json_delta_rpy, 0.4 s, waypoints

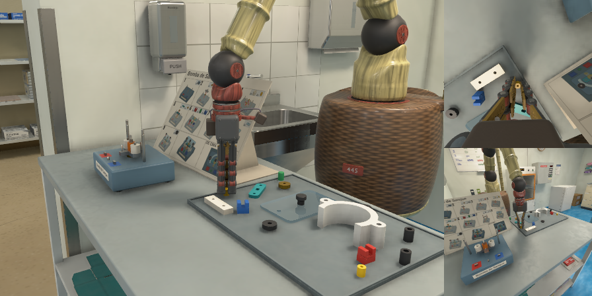R 579 -175 34, 0 0 -100, -76 -65 0, 11. Camera 1337 393 401, -76 -58 -28, -61 79 0

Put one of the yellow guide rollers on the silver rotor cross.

{"arm": {"position": {"x": 4.4, "y": -120.2, "z": 77.8}, "rotation": {"roll": 0.4, "pitch": 0.1, "yaw": 26.8}, "grip": 0.00}}
